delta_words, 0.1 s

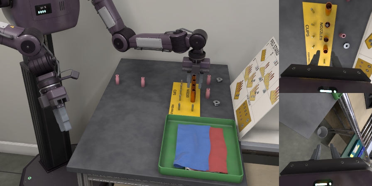R -235 601 812, 33 85 -42, 52 -53 -67, 31. L 232 677 1213, 0 100 0, 98 0 -18, 37. Base. Camera 1604, 0 51 86, 100 1 0

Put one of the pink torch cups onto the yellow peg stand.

R right 0 tipaway 0 L right 5 away 3 tipaway 0
